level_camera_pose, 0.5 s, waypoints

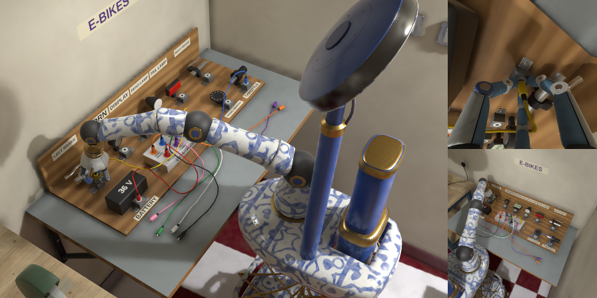R -453 1332 1153, -16 98 12, -83 -20 53, 19, tips 0 -16 146, 16 9 147, -16 9 147. Base. Camera 1387, -1 72 69, 100 1 0
R387833538484598512417480553019t500500500i500500500m500500500 B500500500

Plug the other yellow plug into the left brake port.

R387832538474595517420469551022t500495502i500500499m501499500
